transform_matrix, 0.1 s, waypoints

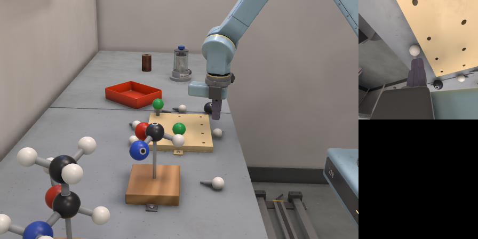R 455 -238 67, 0 0 -100, 97 -24 0, 0. Base. Camera 554 819 475, 0 -93 -37, -100 -1 3
matrix: 0.238 0.971 -0.002 0.455 0.971 -0.238 -0.003 -0.238 -0.003 -0.001 -1.000 0.067; gripper: 0.000
base: 0.000 0.000 0.000

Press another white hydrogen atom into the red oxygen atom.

matrix: 0.235 0.972 0.004 0.455 0.972 -0.235 -0.006 -0.238 -0.005 0.005 -1.000 0.067
